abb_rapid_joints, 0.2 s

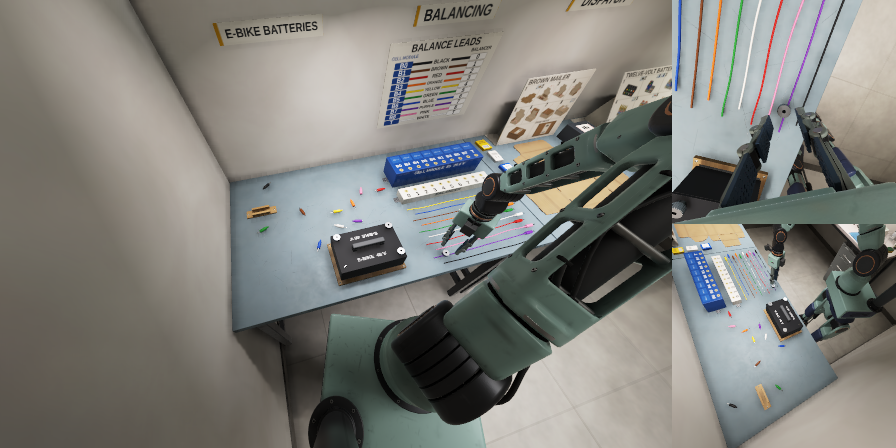R joints 50 43 25 116 -36 29 37, 403 -214 73, 0 0 -100, -59 -81 0, 38. Torso joints 448. Base. Camera -9 142 752, 56 6 -83, 10 -99 0
MoveAbsJ [50.4,42.6,24.7,116.3,-36.5,28.8,37.3], vmax, fine, tool0;
g_MoveTo 38.3;
Set_torso [447.9];
Set_base [0.0,0.0,0.0];

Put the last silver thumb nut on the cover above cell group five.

MoveAbsJ [48.7,44.2,22.6,116.4,-37.8,26.4,38.8], vmax, fine, tool0;
Set_base [0.1,0.0,0.0];
